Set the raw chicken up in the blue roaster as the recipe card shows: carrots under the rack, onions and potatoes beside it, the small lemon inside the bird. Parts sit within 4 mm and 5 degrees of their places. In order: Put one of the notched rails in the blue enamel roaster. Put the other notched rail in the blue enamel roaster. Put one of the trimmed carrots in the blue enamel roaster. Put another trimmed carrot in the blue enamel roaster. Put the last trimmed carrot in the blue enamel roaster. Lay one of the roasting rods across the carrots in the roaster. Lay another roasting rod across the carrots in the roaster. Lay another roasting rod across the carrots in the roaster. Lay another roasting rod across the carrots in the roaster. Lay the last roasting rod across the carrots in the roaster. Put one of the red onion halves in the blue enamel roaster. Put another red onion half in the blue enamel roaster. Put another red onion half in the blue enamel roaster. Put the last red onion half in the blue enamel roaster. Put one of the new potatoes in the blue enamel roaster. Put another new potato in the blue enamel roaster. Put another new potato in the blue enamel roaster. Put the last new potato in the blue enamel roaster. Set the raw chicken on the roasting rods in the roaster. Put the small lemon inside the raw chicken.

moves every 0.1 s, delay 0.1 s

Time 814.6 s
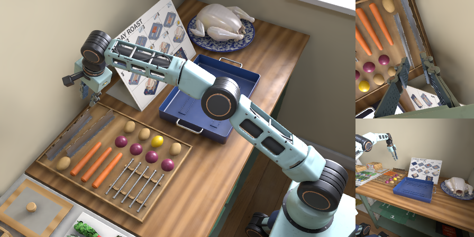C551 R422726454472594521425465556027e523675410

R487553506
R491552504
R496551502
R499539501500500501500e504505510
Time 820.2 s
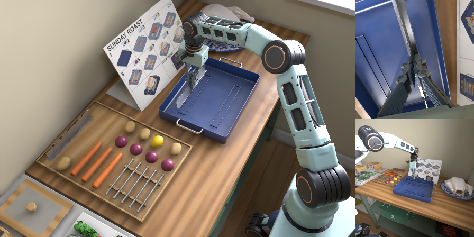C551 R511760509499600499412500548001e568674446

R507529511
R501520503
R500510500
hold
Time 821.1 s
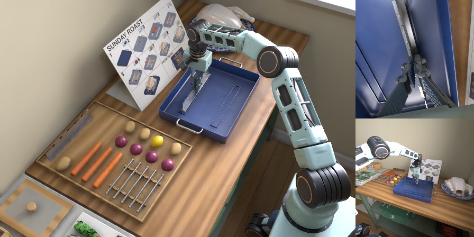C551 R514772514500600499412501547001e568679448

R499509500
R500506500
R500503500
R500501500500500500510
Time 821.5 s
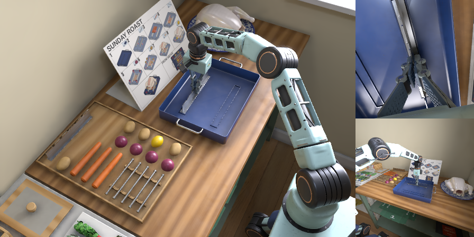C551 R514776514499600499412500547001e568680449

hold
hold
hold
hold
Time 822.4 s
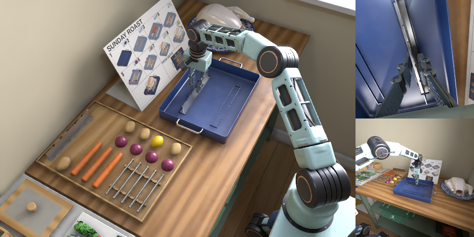C551 R514771514499600499412500547016e568678448

R476463486502500503503e499483489
R464475480502500505500e496486489
R457487477503500506500
R454493476503501506503
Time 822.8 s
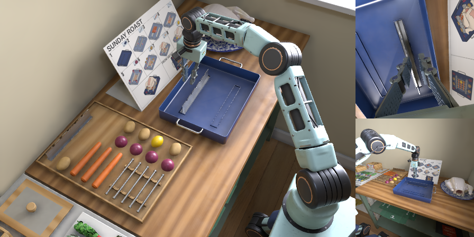C551 R504755509495600502412494547019e567671443

R453497475503501507500
R454500476503500507500
R454500475504500507500
R454500476504500507503
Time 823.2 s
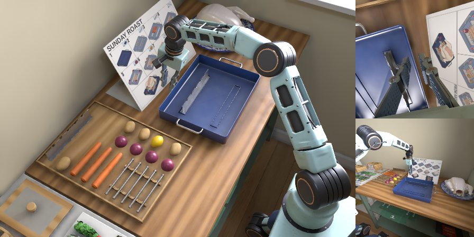C551 R481753496484598508414482547022e559666437

R455500476503500507500
R454500476503500507500
R454500475504501507503
R454500475504501506504
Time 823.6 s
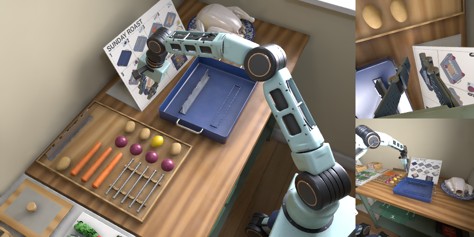C551 R460753486475596513416471547027e551666432

R455499476503500506500
R455500476503500507500
R454500476504500507500
R454500475504500507504
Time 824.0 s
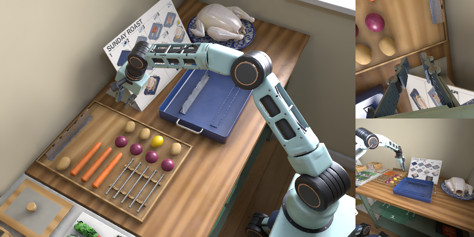C551 R440753475466592518420461546029e541668426

R454500475504501507500
R454499476504501507500
R454500476504500507500
R455502476504500507504
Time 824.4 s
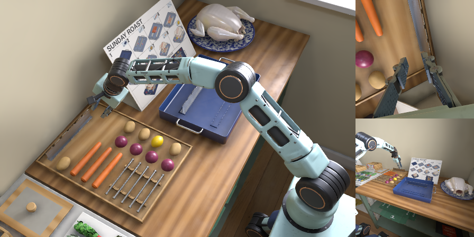C551 R422753465459588523424452544033e532672420

R456507477504500507500
R460512478503500506500
R472515485502500504500
R487514493
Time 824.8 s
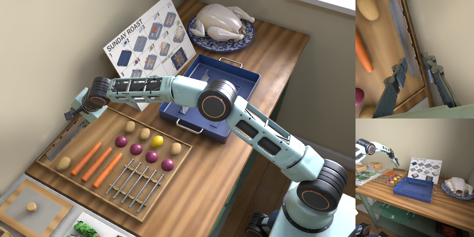C551 R403756455451583528429444542037e521682412

R496508499
hold
R500501500500500501500
hold
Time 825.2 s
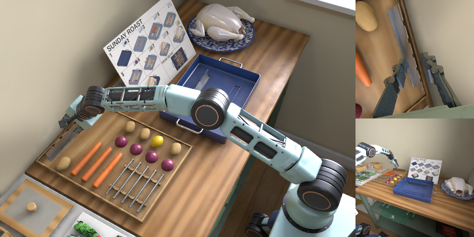C551 R400760453450582529430442541037e518686411

hold
hold
hold
R498509502
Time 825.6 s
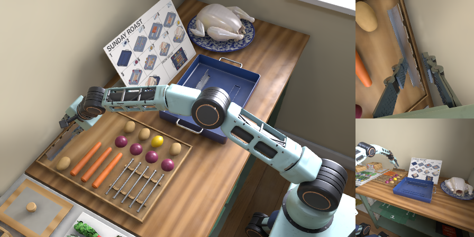C551 R400760453449581529430442541037e518685411

R495518504
R493525505
R493524504
R495519503
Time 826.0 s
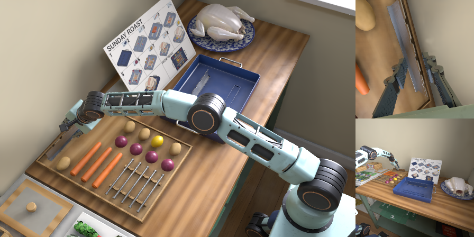C551 R397768455449581528430442541037e516691411

R496512502
hold
hold
R500500500501500500463
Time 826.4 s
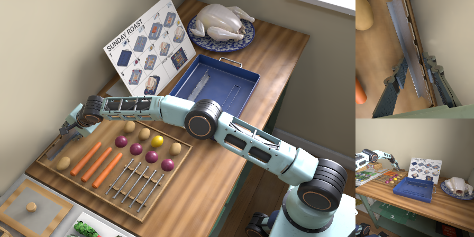C551 R396773456449581529430442541037e514697411

hold
hold
hold
hold
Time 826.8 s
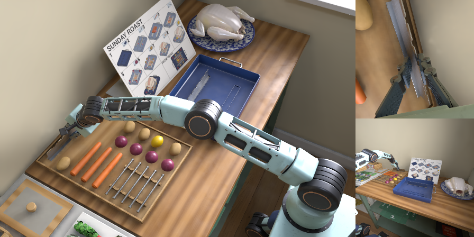C551 R396772456449581529430441541011e514697411

hold
hold
hold
hold
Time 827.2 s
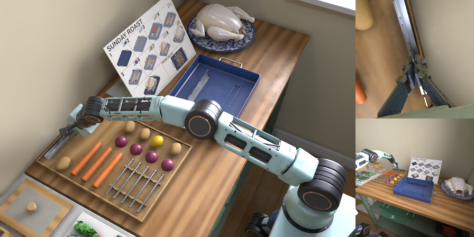C551 R396773456449581529430441541001e514697411

hold
R500492500
R502482500
R510468500500500499500
R521461501499500498500
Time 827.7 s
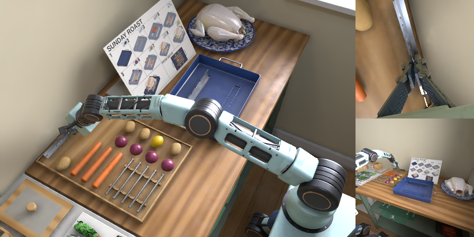C551 R396770456449581529430442541001e515695411

R536467501498500497500e528453514
R548480502497499495500e535453515
R554490502496499494500e536457512
R555496501496500494500
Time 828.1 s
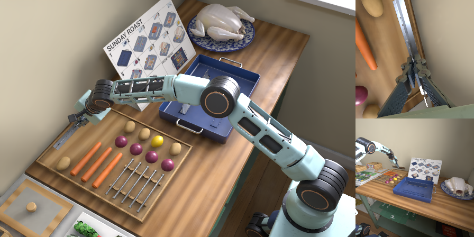C551 R411757456453584527427446542001e526675415

R555499501496500494500
R556500502496500494500
R556500504497500494500
R555500505497499493500
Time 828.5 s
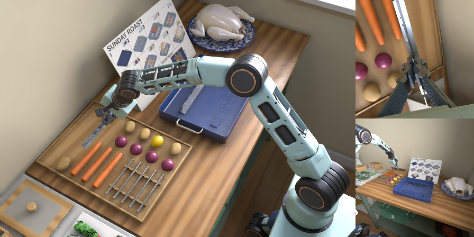C551 R435755456460589522423454544001e542660418

R554500507496499493500
R555501510496500494500
R554500511496500494500
R553500512496500493500
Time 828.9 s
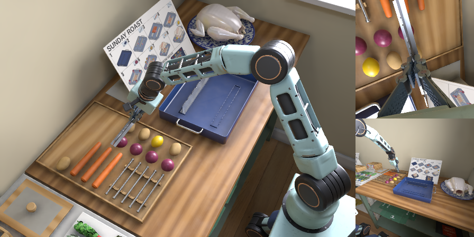C551 R462756460468593517419464546001e559650420

R553500515496500493500
R553500517497499494500
R553500519497499494500
R551500520497500494500
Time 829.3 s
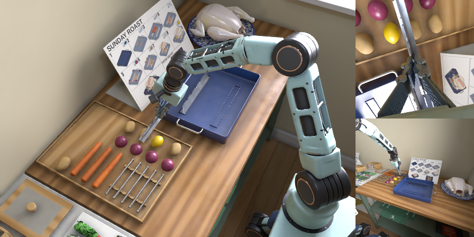C551 R483755466476596513416473546001e569647421

R550500522497500494500
R550500523497500494500
R550500525497500494500
R548500526497500494500e519505511
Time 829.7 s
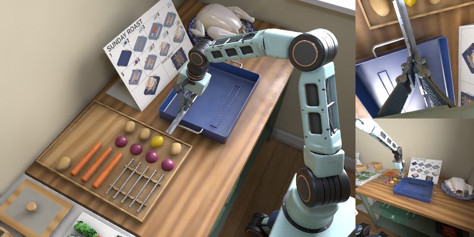C551 R508756476485599508413483547001e581646423

R547500527497500494500
R547500528497500494500
R547502528497500494500
R545507527497500495500
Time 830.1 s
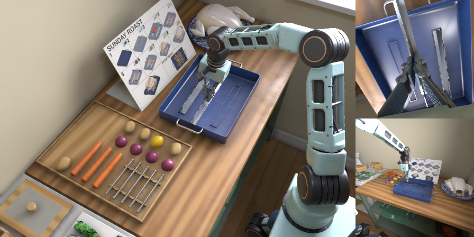C551 R526756487493600503412492547001e587648427

R539520523498500495500
R529529517499500496500
R515529509
R505522503
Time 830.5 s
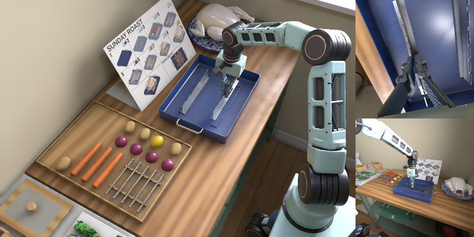C551 R544765497500600499412500547001e591655436

R501512499
R499503499
hold
hold
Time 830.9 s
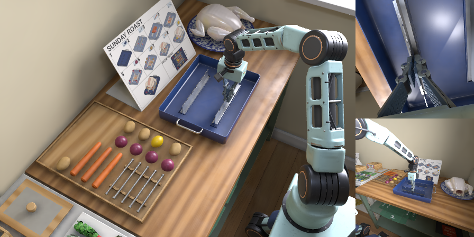C551 R545770498500600500412500547001e590656436

R499505500
R499510500
R499510500501500500500
R500506500
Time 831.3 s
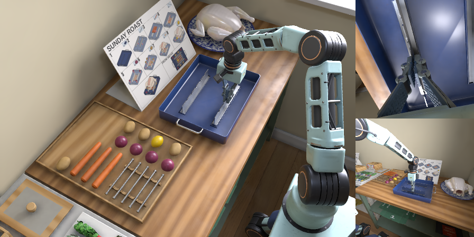C551 R544772498500600499412500547001e590657437

hold
R500501500500500500510
R500500500
hold
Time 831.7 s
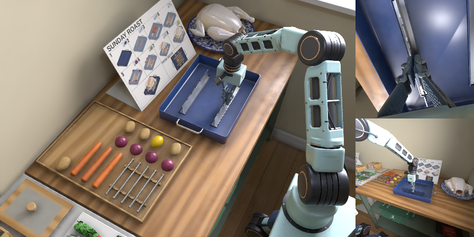C551 R544774497500600500412500547001e590658438

hold
hold
hold
R499487499
R495474496
